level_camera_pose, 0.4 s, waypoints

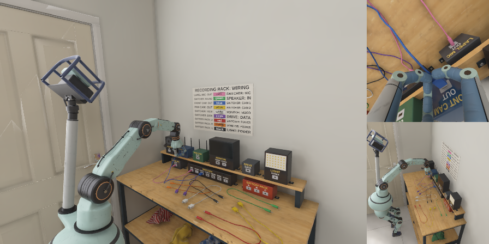R -58 488 1397, 10 98 17, 39 -20 90, 4, tips 0 1 132, 14 8 132, -11 6 131. Base. Camera 628, -1 15 99, 100 5 0
R485622599510598517539480590004t500500500i500500500m500500500 B500500500

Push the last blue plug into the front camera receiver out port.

R487623600510598517539480590001t500505496i491495495m507497496
